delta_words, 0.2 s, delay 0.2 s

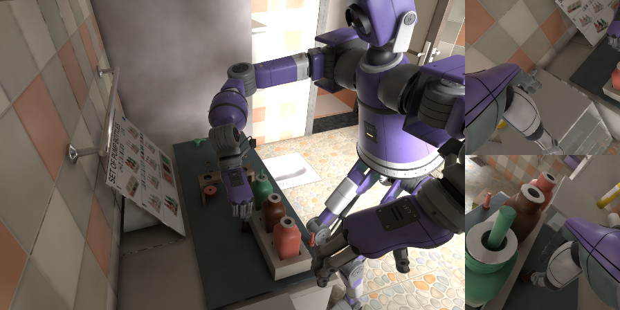R 2 591 554, 0 100 0, 28 0 -96, 10, tips 15 29 124, 15 65 126, 7 43 74, -10 40 65. L 169 375 242, 0 100 0, 100 0 -7, 96, tips 15 12 123, 21 -106 124, 4 -106 125, -13 -107 122. Base. Camera 1497, -3 57 82, 100 5 0

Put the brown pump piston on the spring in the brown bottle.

R left 1 down 15 close 1t500501500i500499500m499500500r500500500 L right 0 B500500500
